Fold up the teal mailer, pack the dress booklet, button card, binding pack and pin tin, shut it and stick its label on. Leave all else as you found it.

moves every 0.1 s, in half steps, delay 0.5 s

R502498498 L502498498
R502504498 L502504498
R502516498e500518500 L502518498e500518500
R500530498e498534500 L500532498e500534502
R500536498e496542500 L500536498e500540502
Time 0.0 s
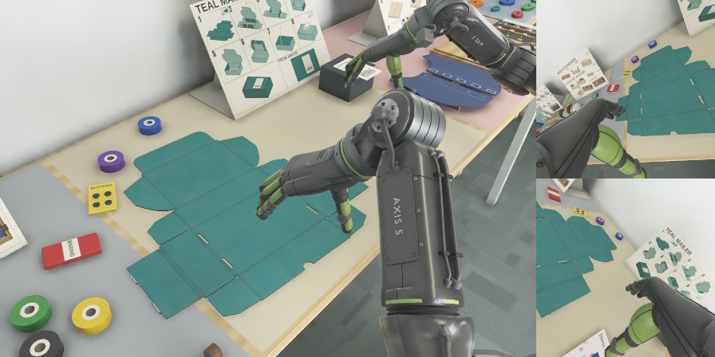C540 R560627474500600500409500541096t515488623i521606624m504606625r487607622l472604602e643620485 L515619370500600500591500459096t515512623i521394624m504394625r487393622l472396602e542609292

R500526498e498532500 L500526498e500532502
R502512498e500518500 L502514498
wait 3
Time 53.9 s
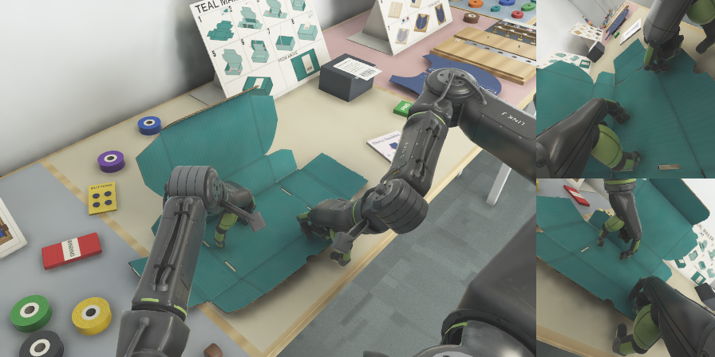C540 R527666393495600505433493574029t516517607i516578608m506544574r490540566l479539560e585610438 L484663404489599509450502413058t515490624i524417625m506417625r490460566l479461559e468631308

R482506519
R484496519 Lt512504500
R489484515 Lt504499500i500501500m500502500
R491476511 Lt501492499i500504499m500504499r500499498l500500498
R489474513 Lt501485499i500507500m500507499r500500497
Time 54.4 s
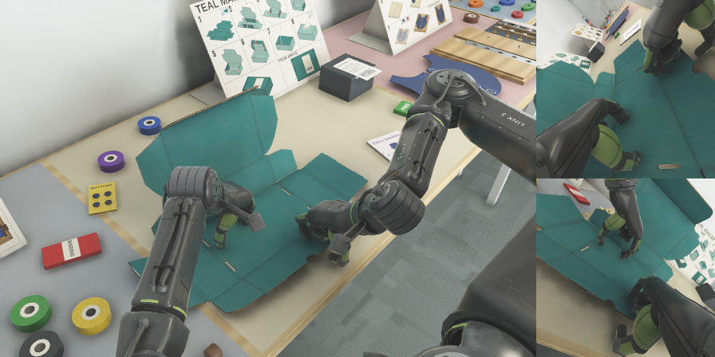C540 R525668394495600505433493574030t516516607i516578607m506544574r490540566l479539560e585611438 L484663404489599509450502413058t515490625i524417626m506417625r490460566l479461559e468631308

R487472515 Lt502486499m500504499l501500497
R484470517502500502500 Lt502490500i501505501m500501500r500500497
R482470521504500504500t500501500 Lt502492500i501504500m500497500r500500497l501499498
R480472524506500505500e504474500 Lt502495500m500497501l500500498
R478474526507500507500t500502499e504476500 Lt502496500i502503500m500497501r500499498l500500498
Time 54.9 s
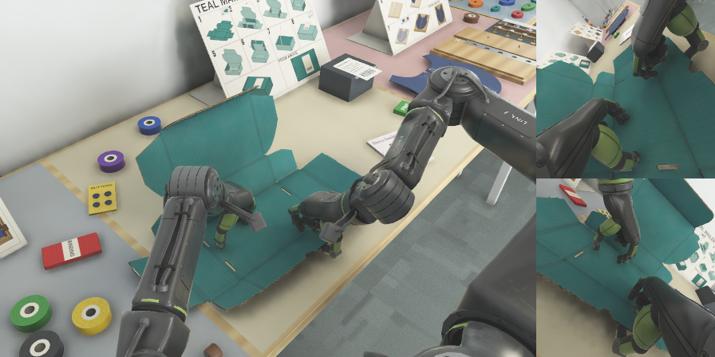C540 R522664397495600505433493574030t516516607i516578608m506544574r490540566l479539560e586609439 L484664404489599508450502413056t513490624i522417625m506421625r490460564l479461558e468631308

R473480528509500509500 Lt503497500l500500499
R473488530509500509500 Li502502501m500498500r500499500
R471494532511500511500 Lt503497501r500500502l500500502
R473502532513500511500t499502498
R473510530511500511500 Lt502498501r500500503l500500502
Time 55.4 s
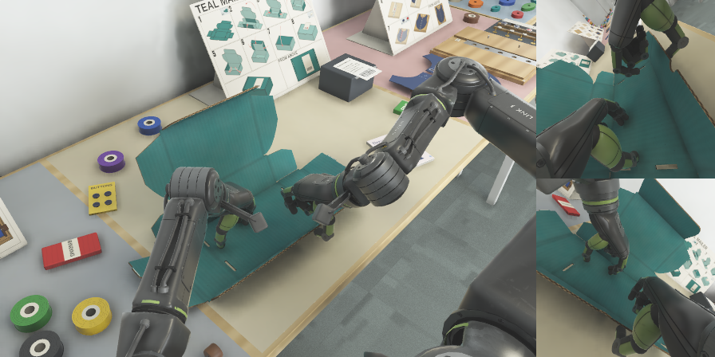C540 R518656402491599510433487573031t516515608i516578608m506544574r490540566l479539560e588604439 L485664404489599508451502413056t513490624i522417625m506420625r490460560l479460555e468631307

R475518528507500509500t499502499 Li502501500l500500502
R478522526506500505500
R484522521504500502500
R489520513 Lr500500501
R500506504t500499500
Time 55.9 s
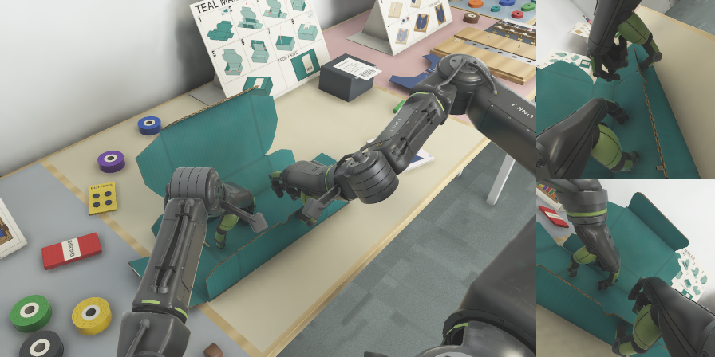C540 R512655409482597519435474571030t516516607i516578608m506544574r490540566l479539560e588604439 L485664404489599509451502413057t513490624i522417625m506418625r490459562l479460556e468631307

R513490491e502486500
R522480478498500498500e502480500
R529480470495500493500t500499500e500482498
R531488467491500491500
R531494465489500489500
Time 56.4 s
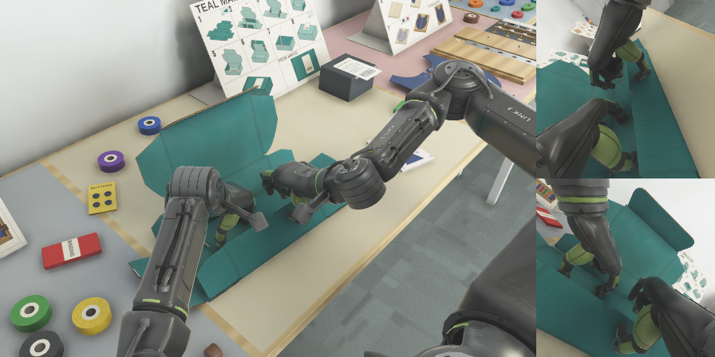C540 R508658413479595523436469570028t516518606i516578608m506544574r490540566l479539560e587607439 L485664404489599508451502413057t513490624i522417625m506418625r490459564l478460558e468631307

R527486468489500489500t500499500 Ll500501501
R522464474489500489500
R516460483491500491500
R505478494
hold
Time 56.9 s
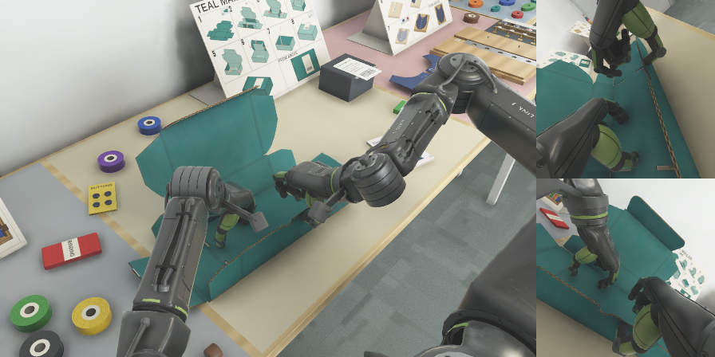C540 R516653405484597517434476572029t516516607i516578608m506544574r490540566l479539560e587603439 L485664404489599508451501413058t513490624i522417624m506418625r490459564l478460558e468631308

R498502502
hold
hold
hold
R498502502
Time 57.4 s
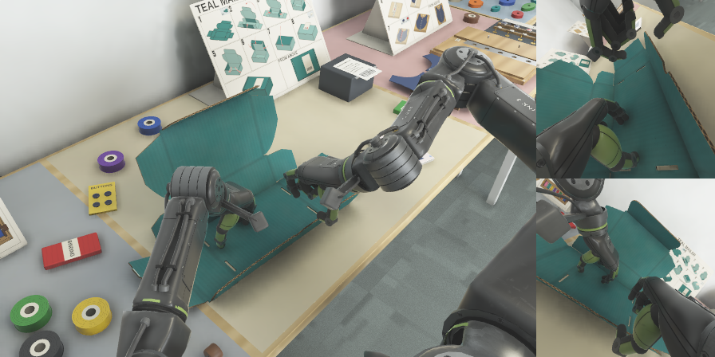C540 R520647401489599512433484573030t516516607i516578608m506544574r490540566l479539560e588600438 L485664404489599508451501413058t513490624i522417624m506418625r490459564l478461559e468631308

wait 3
Rt500500501i500501502
Rt501496508i500507510m500501511
Rt502487515i502517516m499512533
Rt499478515i505523514m499541547
Rt499477508i507518506m500555539
Rt499485502i506507501m501550518
Rt499494500i504503500m501528503
Rt499497500m501512499
hold
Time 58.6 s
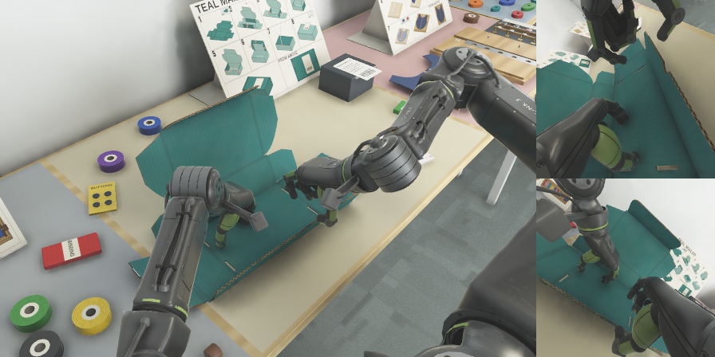C540 R519647401489599512433484573039t517511615i516586618m506544587r490540566l479539560e588600438 L485664404489599508451501413058t513490624i522417624m506418625r490459564l478461559e468631308

Ri500501500
R506496519496496500500t500511501i500485501m500488500
R522488548490488497500t500517501m500488500e571496534
R537480576484482495500t500516501i500487500m500488500
R548474597481476492500t500513500i500490499m500488500
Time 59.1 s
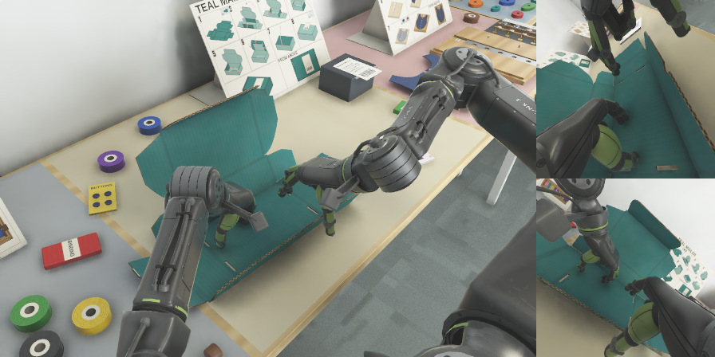C540 R519647401489599512433484573096t515489623i524605624m506605625r490540566l479539560e588600438 L485664404489599508451501413058t513490624i522417624m506418625r490459564l478461559e468631308

R551478609475476492500i500495500m500489500
R542484614472480494500i500494500m500495500
R530494617470484493500i500499500
R518504618468488493500t500507500i500496500m500499500r500500499l500500499
R500512618470490495500t499500500i500499500m500499500r500500499
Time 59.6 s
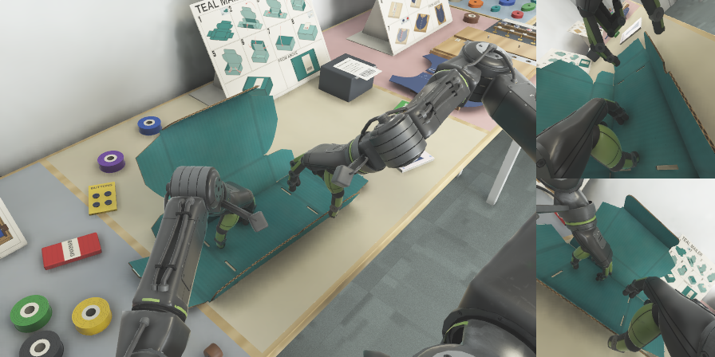C540 R526644412491600502426492567072t515504624i524590625m506593625r490540566l479539560e610601447 L485664404489599508451501413057t513490624i522417624m506418625r490459564l478461559e468630307

R478520612474492496500t500506500i500496500m500496499e474518502
R459528601480492496500t500497500i500501500m500498500r500500501e442510501
R446540590484494497500r500500501l500500501
R444552565490496497500 Lt502496500l501499499
R449566530496498498500
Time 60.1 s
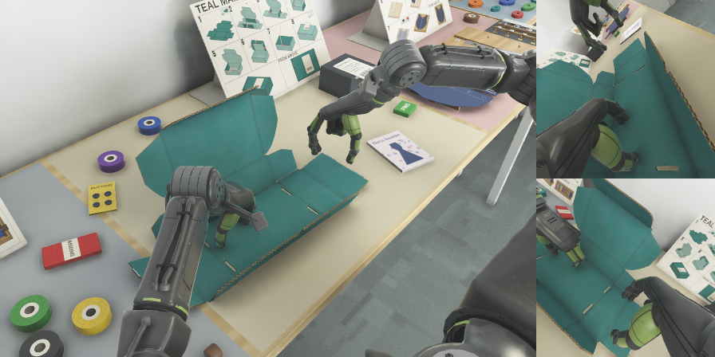C540 R535642442499597474416513553056t515513624i524583625m506585625r490540566l479539559e630608449 L485664404489599508451501413058t513490624i522417624m506418625r490459564l478461559e468630307

R458560494 Lt502497500
R467540467
R484516454502498500500
R504500452504494500500
R520490456506492499500
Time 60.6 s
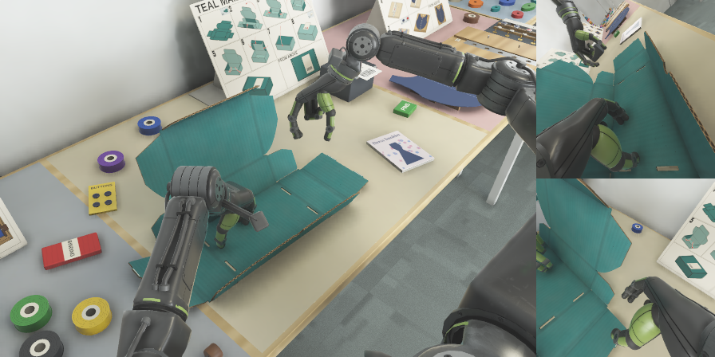C540 R524652464503591458414524545057t515511624i524583625m506583625r490540566l478539560e613614448 L485664404489599508451501413058t513491624i522418624m506418625r491459564l479461558e468631307

R528484456508490499500
R524484452512486501500e534482505
R513484449516480501500
R495484447518474502500i500498500
R478488450518474504500 Lt502497501l500501501
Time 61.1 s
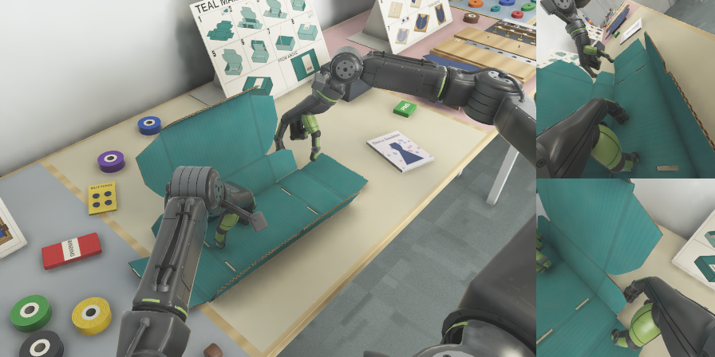C540 R520658455505592460413523543057t515511624i524583625m506583625r490540566l478539560e614616448 L485664404489599508451502413058t513491624i522417624m506418625r491459564l479460558e468631307

R464494455518474506500i500498500
R453502462518476506500
R448512473516476505500
R447520485516478505500
R450526494514480505500i500501500
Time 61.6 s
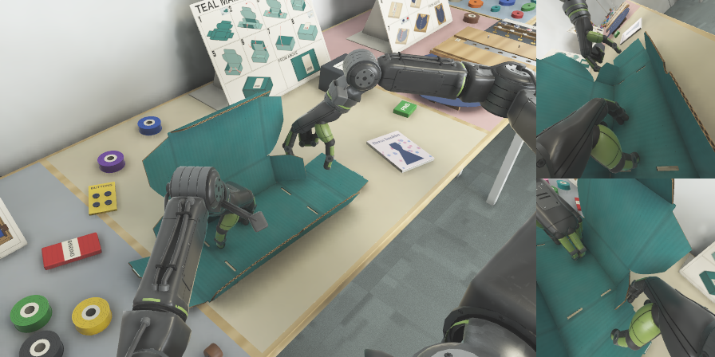C540 R524654442509596475406516530058t515511624i523583625m506583625r490540566l478539560e617612449 L485664404489599508451502413058t513491624i522418624m506418625r491459564l479460558e468631307

R458524500512482505500
R490514499509486509500
R537494491505492512500m500502500e557496515
R578478483503494514500 Le503514494
R600468477503496512500
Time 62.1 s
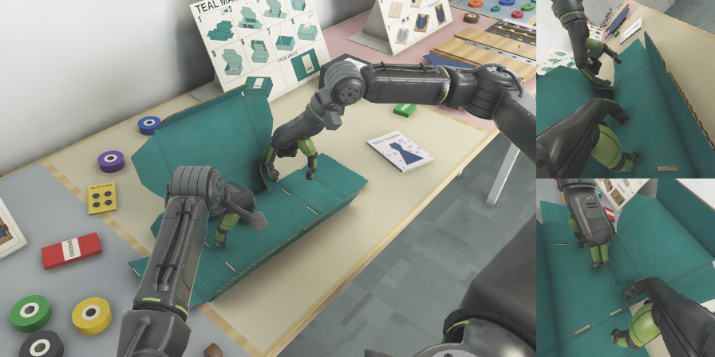C540 R511657435507599493401508510056t515511624i523582625m506582625r490540566l478539560e606614447 L485664404489599508451501413058t513491624i522417624m506418625r491459564l479461559e468631307

R605464471501496510500
R603472465m500499500
R586486457
R559506449
R524526454
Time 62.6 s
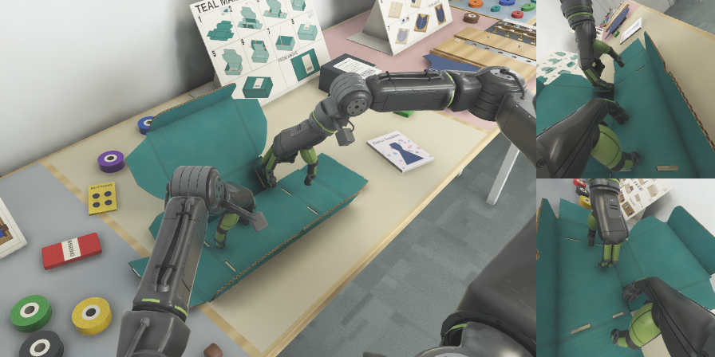C540 R519656432497600500400497500057t515511624i523582625m506583625r490540566l478539560e622612449 L485664404489599508451501413058t513490624i522417624m506418625r491459564l479461559e468630307

R491538469
R469538487
R461526507
R460508523
R461492535
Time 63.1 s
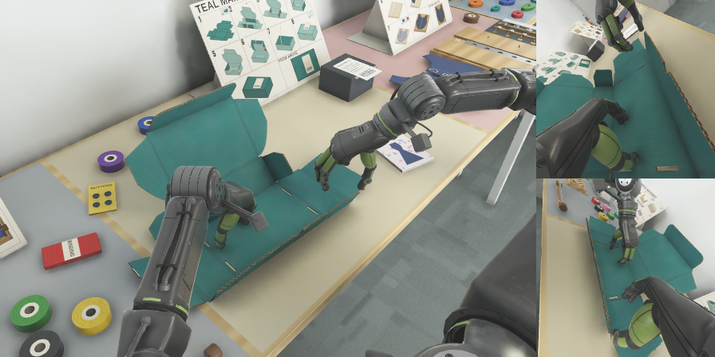C540 R541653421494600500400494499057t515511624i523582625m506583625r490540566l478539560e639613448 L485664404489599508451501413058t513490624i522417624m506418625r491459564l479461559e468630307

R457484536
R451484528t499501500
R447486511
R446486495t499502500
R447490481t499503500
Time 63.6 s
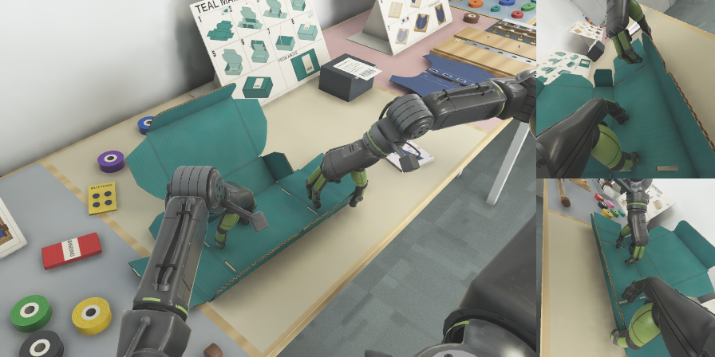C540 R534659421495600500400495499058t515510624i523582625m506583625r490540566l478539560e630616449 L485664404489599508451501413058t513490624i522417624m506418625r491459564l479461559e468630307

R451496470
R459504460e449494491
R468512455e457494492
R478518454t500503500e464504493 Le503518494
R488524455t501503501
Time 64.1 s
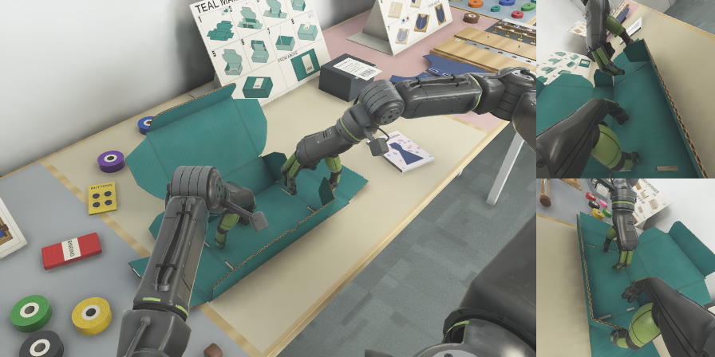C540 R521655424495600500400495499059t515509624i523582625m506583625r490540566l478539560e618614449 L485664404489599508451501413058t513490624i522417624m506418625r491459564l479461559e468630307

R496514474 Ll500499499
R504504502
R505488531t502500500
R504478547
R514472551500504500500
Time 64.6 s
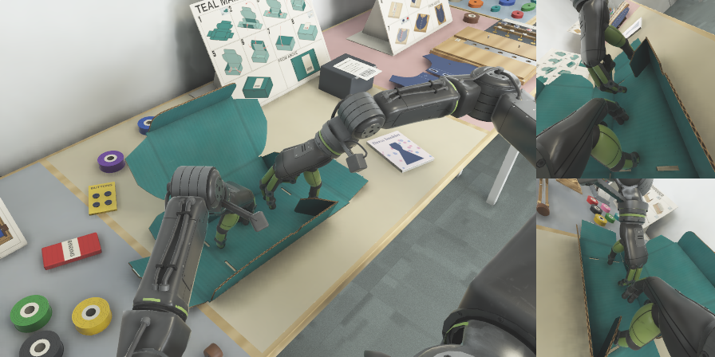C540 R512657413495600500400495499057t513511624i523582625m506583625r490540566l478539560e607615447 L485664404489599508451501413058t513490624i522417624m506418625r491459564l479461559e468631308

R533466555498510500500t501498500 Ll500500501
R551458559492520501500t500498500
R558446567485530507500
R562450572479540510500e592488502
R566472572475548512500e599498497
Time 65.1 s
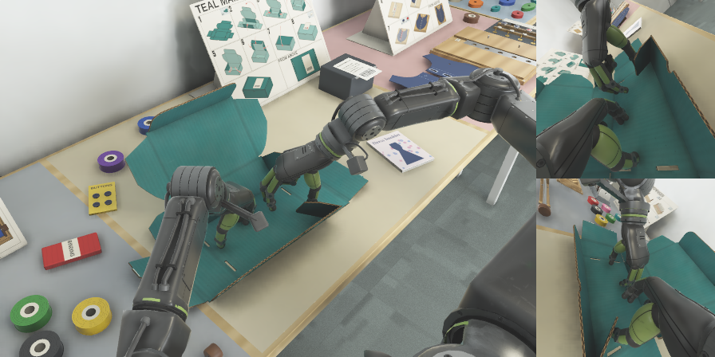C540 R513655417494600500400494499055t515513625i523582625m506583625r490540566l478539560e611613448 L485664404489599508451501413058t513490624i522417624m506418625r491459564l479460558e468631307

R570492570475554516500e605510489
R570508568476554518500e606514481
R569520564480554520500
R563528556482556522500
R556536543486554525500
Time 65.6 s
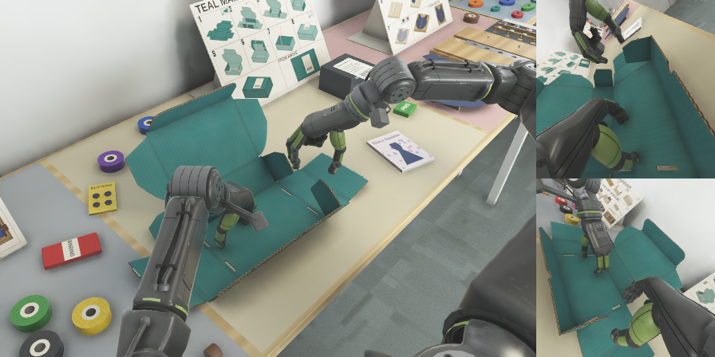C540 R527644432489599492403491522057t515511625i523582625m506583625r490540566l478539560e629611449 L485664404489599508451501413058t513490624i522417624m506418625r491459564l479460559e468631307

R551544535488552525500
R540550526490544521500 Ll500500499
R525556516495530514500
R511548509497516508500
R502524504
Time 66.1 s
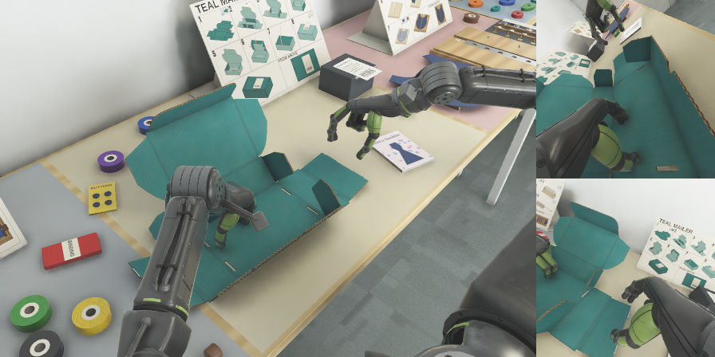C540 R547647451460590484434483573057t515511625i523582625m506583625r490540566l478539560e661616441 L485664404489599508451501413058t513491624i522418624m506418625r491459564l479460559e468631307

hold
hold
hold
hold
R494500499
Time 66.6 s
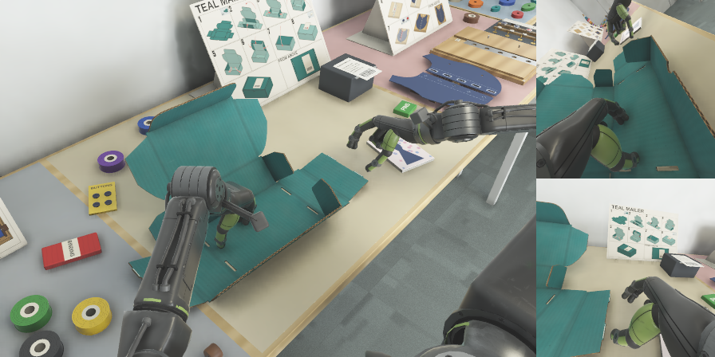C540 R555659456443582493461481590057t515511625i523582625m506583625r490540566l478539560e668620437 L485664404489599508451501413058t512491624i522418624m506418625r491459564l478460558e468631307

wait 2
R496500502
hold
R496502502
R494510495
R493520489
R491522489
R489518493
R485510493498500498500
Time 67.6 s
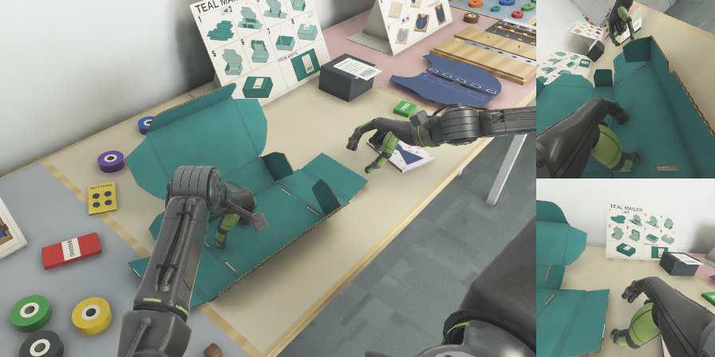C540 R555659456444582493461481590057t515511625i523582625m506583625r490540566l478539560e668620437 L485664404489599508451501413058t512491624i522418624m506418625r491459564l478460558e468631307

R483504490496498496500
R481498490494496495500
R479488488494496495500t499499499
R477482486494496497500
R475484484494496497500
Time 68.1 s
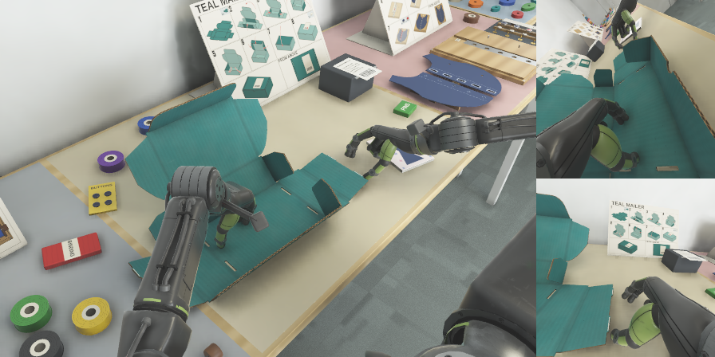C540 R553663454443582493461480590057t516511625i523582625m506583625r490540566l478539560e666622438 L485664404489599508451501413058t512491624i522418624m506418625r491459564l478460558e468631307

R475496484t501499500 Lt503497500
R474508482e471500511
R472516479t503498501e469504511 Lt503496500r499500499
R476516482500500500500t503499501e475512508
R478516482
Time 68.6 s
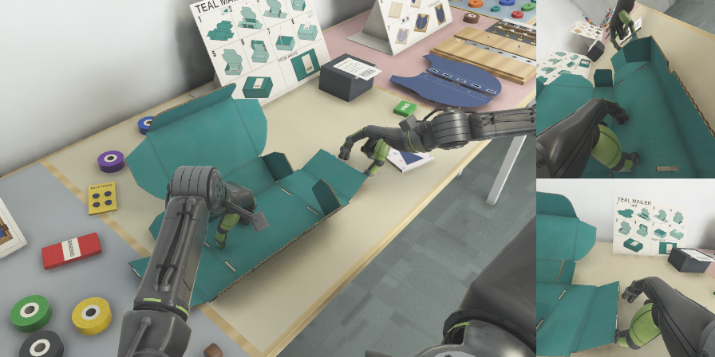C540 R549660450446583487457487589056t513512624i523582625m506583625r490540566l478539560e661622441 L485664404489599508451501413058t512491624i522418624m506418625r491459564l478460558e468631307

R479508484t502500500 Lt502497501
R483496488
R490484495t501501500 Lr500500501
R494478497
R494476499
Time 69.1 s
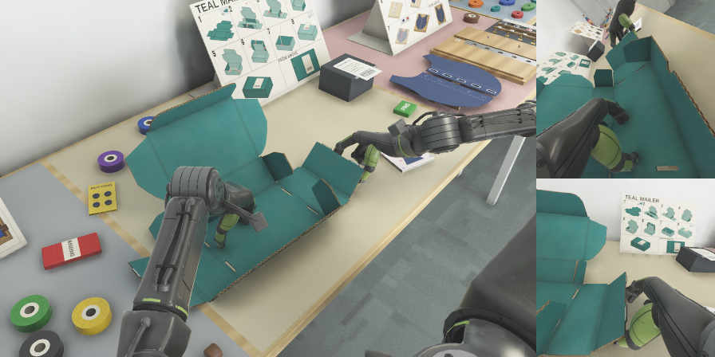C540 R543663445447584486456488589058t515510625i523582625m506583625r490540566l478539560e654624443 L485664404489599508451502413058t513491624i522417624m506418625r490459564l478460558e468631307

R492478499
R490480497t500501500 Ll501500501
R490482495
R490482495
R490482495t501500500
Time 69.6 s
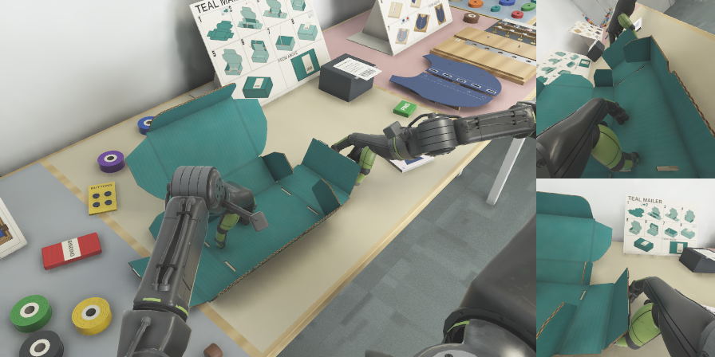C540 R541661443447584486456488589057t516510625i523582625m506583625r490540566l478539560e652624444 L485664404489599508451501413058t512491624i522417624m506418625r490459564l478460558e468631307

R490484495500498498500
R490486495506484499500
R490490497512470501500
R492494497516458501500
R491492493518450502500
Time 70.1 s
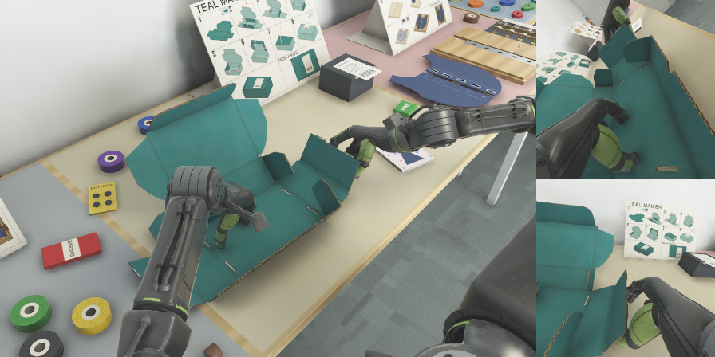C540 R539655441447584486456487589057t515511625i523582625m506583625r490540566l478539560e650622445 L485664404489599508451501413058t512491624i522418624m506418625r490459565l479460559e468631307

R489490491520446502500
R487488489522444502500t499500500i501499500e502474500 Ll500500499
R485484491524444504500e498476502 Lt503496500r500500499
R483482490524446504500 Li502501501
R481486486522446506500i502500501 Lr500500499
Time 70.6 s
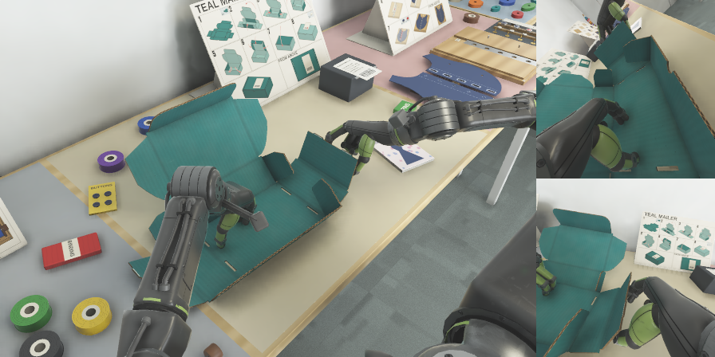C540 R538652440451585482436479574057t516511625i523584625m506583625r490540566l478539560e653620444 L485664404489599508451501413058t512491624i522418624m506418625r490459565l479460559e468631307

R479488484521444508500
R476490482519444510500 Li502500501
R474494478519446510500 Lt502497501
R476496480517452510500
R481498486513462507500i500501499
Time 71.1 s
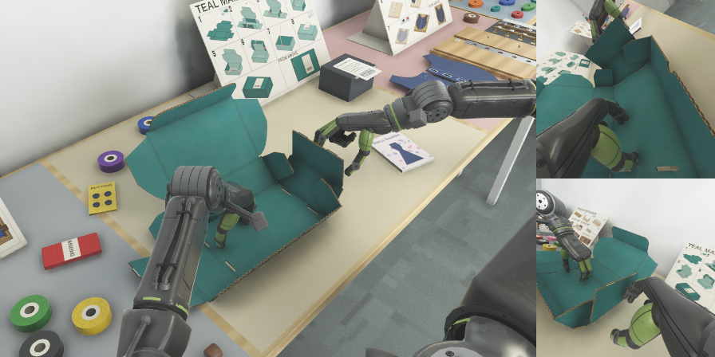C540 R535647437459588477410466527057t515511625i523582625m506583625r490540566l478539560e651615445 L485664404489599508451502413058t513491624i522418624m506418625r490459564l479460558e468630307

R503498506510478503500 Lr500500501
R526494528508492497500 Lt502496500
R538484544511498489500i500502500 Lt502495500i501501501r501500500
R538470550516498481500 Lr500500499
R520450544520498474500 Lt502496500l500500499
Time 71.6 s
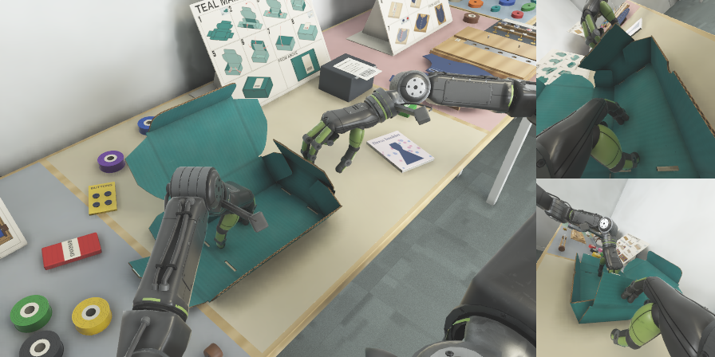C540 R530645432463589474413457477056t515511625i524582626m506583625r490540566l478539560e641621447 L485664404489599508451502413058t513491624i522418625m506418625r490459564l479460558e468630307

R499436530525500468500 Li502500500
R470442499523506470500i499500500e437432508
R445460469518510476500 Lt503497500l501500500
R427484443512514481500i500499500 Ll501500501
R416498428505516486500 L499538492r500500501
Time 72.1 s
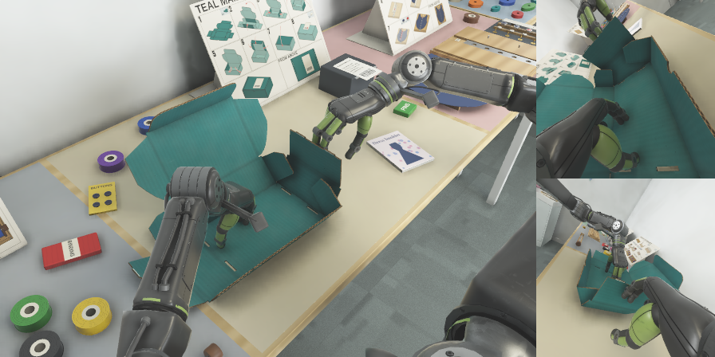C540 R538640441473595482411468466057t515511625i524583625m506583625r490540566l478539560e642615448 L485664404489599509451502413058t512491624i522418625m506418625r490459564l479460558e468630307

R416514424503514492500e417472491 L497524494
R422526429503510494500e421480487 L493508493
R437550440500502496500e431502488 L481486482492494495500t502498501
R454572452500492498500 L469462467493482491500
R473580467496478498500 L454442450493464485500t500501500i500501500m500499500r500500502l500500502
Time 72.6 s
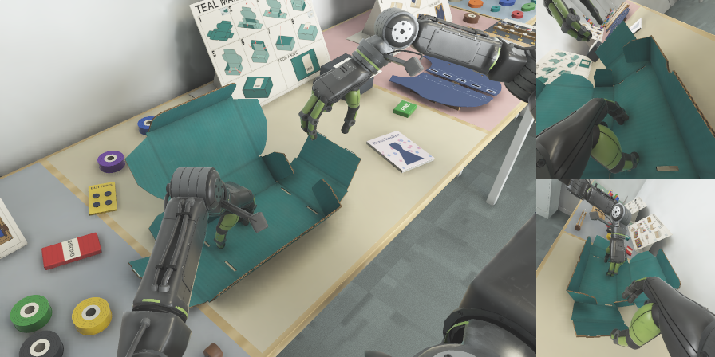C540 R527630435495600498405495470057t515511625i524583625m506583625r490540566l478539560e621602448 L485664404489599508451502413058t513491623i522417624m506418625r490460563l479460557e468631307

R484576480490466497500 L442442435489452483500t500501500
R489570493486456495500 L430452432489444483500
R492564497485450493500 L425462435489442483500l500501500e497470442
R496556500487456493500 L423468445489442483500
R498550502490468495500 L419474459488444481500
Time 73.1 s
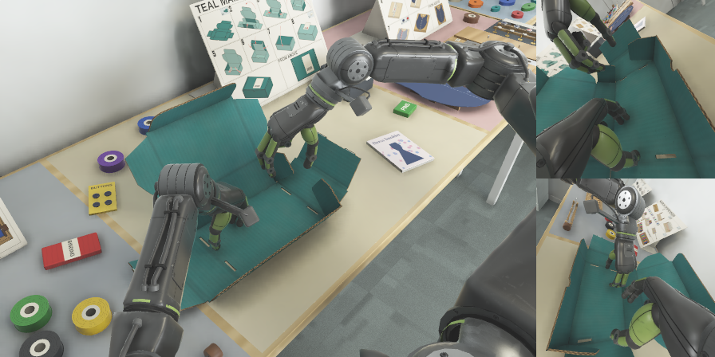C540 R510643420501600499404501471057t515511625i524583625m506583625r490540566l478539560e604605446 L479659399494600503459501409055t515488624i524418625m506418625r490460564l479460558e467627302

R500540502494482497500 L414486492486452475500
R502528500 L409496526487460471500
R504528502m500502501 L420504545487470471500
R506536503 L435508548490480475500
R506540503m500503502 L461508535493488483500
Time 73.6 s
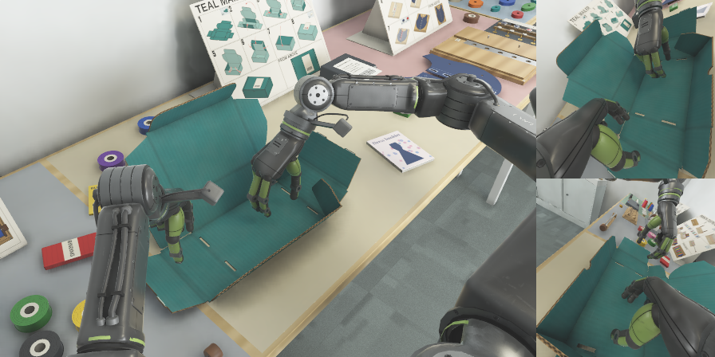C540 R507661418510599489423500436057t515511625i524583625m506583625r490540566l478539560e593619442 L460648382513599495511494401057t515489624i524418625m506417625r490460566l478461559e466620289

Rm500504502 L486504517
L497502506
Rm499506503
Rt499502500
Rm498507503
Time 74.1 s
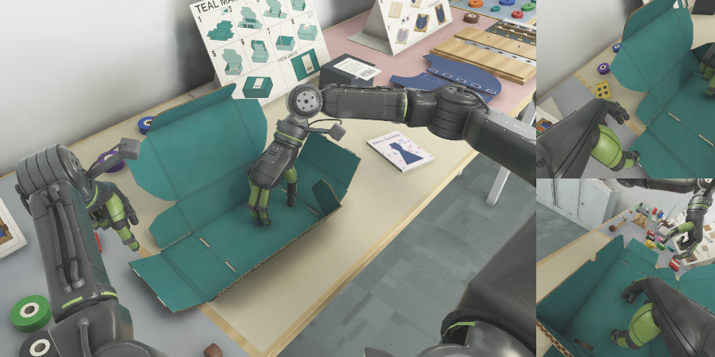C540 R506664417509599488426499432057t515510624i524583625m507581624r490540566l478539560e592621441 L441647388539592493535478409057t515489624i524418625m506417625r490460566l478461559e466618307

Rm498508503 L500500504
R508538503t498503501m498508504 L497502506
Rm498509504
hold
Rm499510504
hold
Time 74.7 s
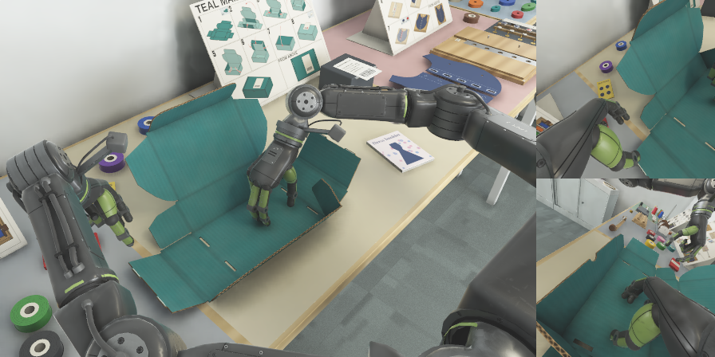C540 R506664417509599488426499432057t516509624i524583625m507580624r490540566l478539560e592621441 L439648390541591492537476410057t515489624i524418625m506417625r490460566l478461559e467618311

Rt499503500m499511504 L501510506
L507536515
Rm498512504 L516556524
L530554529e502520498
Rm498513504 L540538526e501514492
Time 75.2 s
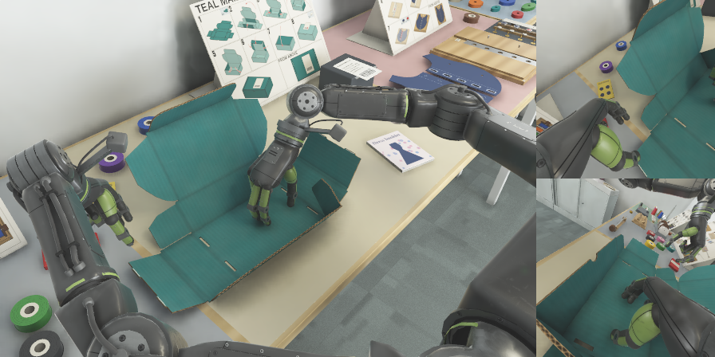C540 R506664417509599488426498432056t515510625i524583625m506581625r490540566l478539560e592621441 L439648390541591492536476410057t515489624i524418625m506417625r490460566l478461559e467617312

L545514508500502502500e498512478
L545494492502506504500
Rm498514503 L540478475501508508500
L541474471501512510500
Rm498515503 L544472480503520512500i500500501
